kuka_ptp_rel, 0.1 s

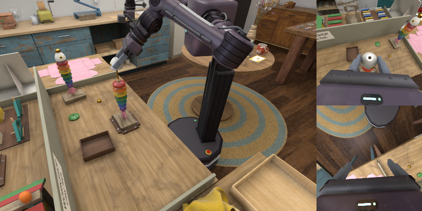R joints -35 138 50 109 -78 36 146, 460 -219 308, 1 -1 -100, -1 100 -1, 110. L joints 100 79 -73 126 -82 -19 -41, 522 339 328, 70 7 -71, 9 -100 0, 48. Torso joints 721. Camera 434 1018 626, -10 -78 -61, -99 12 0

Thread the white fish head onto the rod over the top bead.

L: PTP_REL {A1 -0.37, A2 0.17, A3 -0.17, A4 0.15, A5 0.46, A6 -0.33, A7 -0.09}
L: GRIP(44.7)
